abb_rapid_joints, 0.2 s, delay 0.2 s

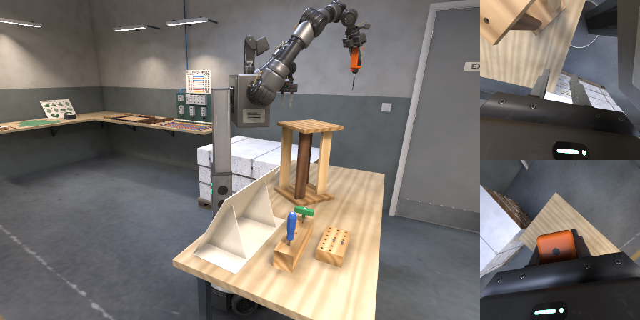R joints 148 6 -125 59 -75 48 127, 612 -140 733, 42 11 -90, 27 -96 0, 42. L joints 130 2 -83 130 -67 35 -77, 282 13 479, 0 0 -100, -83 56 0, 40. Torso joints 876. Base. Camera -254 -1528 636, 16 94 -30, 99 -16 1
T_ROB_R: MoveAbsJ [147.6,5.7,-124.6,58.8,-75.4,47.6,126.7], vmax, fine, tool0;
T_ROB_R: g_MoveTo 41.8;
T_ROB_L: MoveAbsJ [130.2,2.5,-83.4,129.9,-66.6,34.7,-77.1], vmax, fine, tool0;
T_ROB_L: g_MoveTo 39.9;
Set_torso [875.6];
Set_base [0.0,0.0,0.0];

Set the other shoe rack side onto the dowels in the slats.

T_ROB_R: MoveAbsJ [147.9,6.3,-124.2,59.6,-75.5,47.2,126.8], vmax, fine, tool0;
T_ROB_R: g_MoveTo 31.8;
T_ROB_L: MoveAbsJ [130.3,2.3,-83.3,129.8,-66.5,34.8,-77.1], vmax, fine, tool0;
Set_base [-0.6,0.0,-10.6];
